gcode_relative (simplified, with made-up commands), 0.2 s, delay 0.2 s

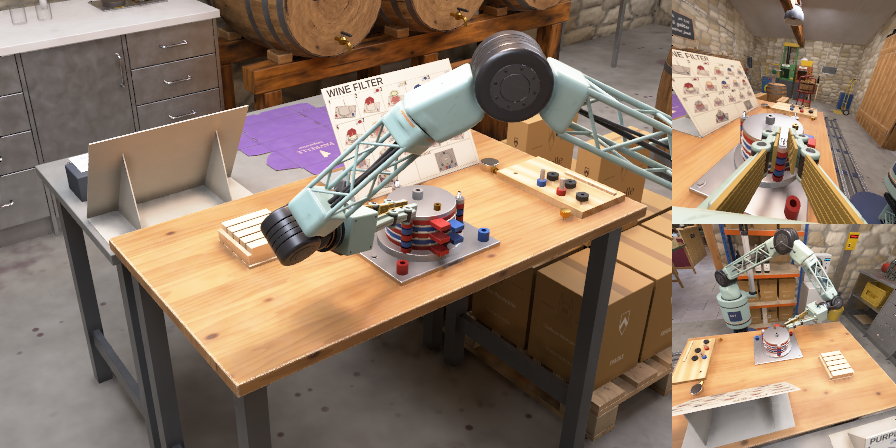R 698 409 116, 20 -95 -24, -98 -21 0, 14. Camera -432 1355 899, 72 -49 -48, -57 -82 -2

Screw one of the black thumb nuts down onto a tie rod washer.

G91 G1 X0.0 Y-0.1 Z0.0 A0.0 B0.0 C0.0 S24.6
